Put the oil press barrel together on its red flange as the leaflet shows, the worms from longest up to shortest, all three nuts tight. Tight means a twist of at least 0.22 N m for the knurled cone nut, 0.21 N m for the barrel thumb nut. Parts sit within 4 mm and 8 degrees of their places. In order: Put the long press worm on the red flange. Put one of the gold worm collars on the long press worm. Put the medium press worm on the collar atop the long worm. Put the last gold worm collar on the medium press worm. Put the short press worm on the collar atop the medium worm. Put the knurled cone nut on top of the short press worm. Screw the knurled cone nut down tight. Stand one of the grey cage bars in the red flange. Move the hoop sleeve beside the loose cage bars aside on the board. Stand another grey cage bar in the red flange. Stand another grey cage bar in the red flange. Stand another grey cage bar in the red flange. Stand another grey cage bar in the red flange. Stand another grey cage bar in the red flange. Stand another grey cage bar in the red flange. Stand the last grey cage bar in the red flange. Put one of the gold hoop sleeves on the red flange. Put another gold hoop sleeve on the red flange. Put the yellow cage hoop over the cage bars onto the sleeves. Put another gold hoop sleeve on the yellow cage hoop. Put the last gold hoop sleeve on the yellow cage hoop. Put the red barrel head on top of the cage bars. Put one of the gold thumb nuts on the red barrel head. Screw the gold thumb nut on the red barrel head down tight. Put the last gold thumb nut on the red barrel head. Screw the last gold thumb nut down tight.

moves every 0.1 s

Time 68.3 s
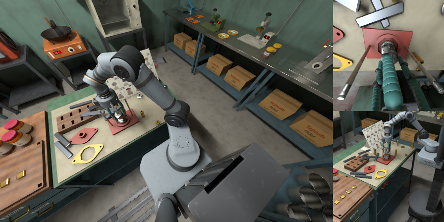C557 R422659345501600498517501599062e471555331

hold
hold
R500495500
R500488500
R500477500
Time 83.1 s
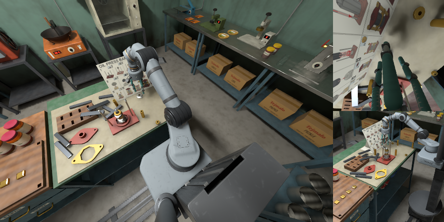C557 R447669412500600499598500521068e479573368

R502505502
hold
hold
hold
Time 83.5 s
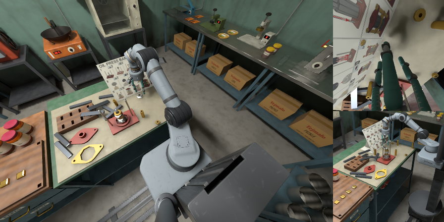C557 R448670413500600499598500522068e480574369

hold
R495504495500505500500
R490508490501510500500
R488513487501511500500
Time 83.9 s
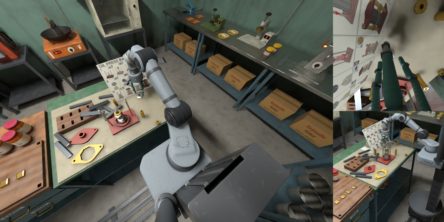C557 R445673410500600500599500512068e478574368

R489515488500510500500
R494516493500507500500
R498516498
R500512500
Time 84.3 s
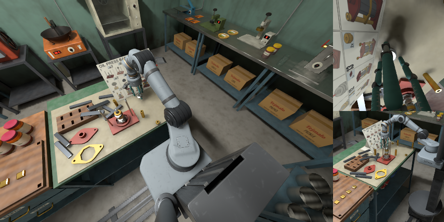C557 R443680407501600500600499504068e475576367

R500507500
R500503500
hold
hold
R500500500500500501473
